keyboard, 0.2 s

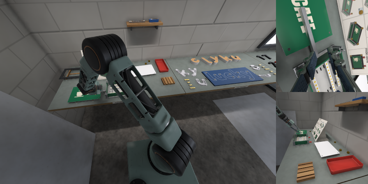R -327 601 538, -10 75 65, -11 -66 75, 31. Base. Head -8 50. Camera 691, 0 77 64, 100 0 0

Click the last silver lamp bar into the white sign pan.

> a1 r5 w5 k8 l1
